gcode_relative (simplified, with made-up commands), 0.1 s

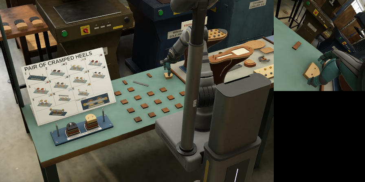R 546 -94 41, 0 0 -100, 97 -25 0, 58, tips 13 4 105, 18 75 105, 3 74 105. Base. Camera -924 786 1133, 74 -34 -59, -43 -90 -2

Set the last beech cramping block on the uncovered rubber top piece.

G91 G1 X-1.0 Y1.2 Z-8.5 A0.0 B0.0 C0.0 S55.6
M100 (thumb) -0.2 1.8 0.0
M100 (index) 0.0 -2.3 0.0
M100 (middle) 0.0 -0.9 0.0
